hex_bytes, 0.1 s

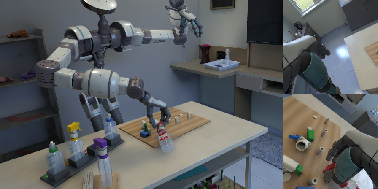R 36 583 1266, 2 100 -7, 91 1 42, 28, tips 21 33 153, 34 79 154, 9 83 155. L 300 188 1769, 0 100 0, -68 0 73, 119, tips 21 14 152, 30 -130 154, 6 -130 154. Base. Camera 656, -3 31 95, 100 9 0

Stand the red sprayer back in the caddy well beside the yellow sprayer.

800800800800800800C10800800800800800800800800800800800800800800800000800800800800800800800800800800800800
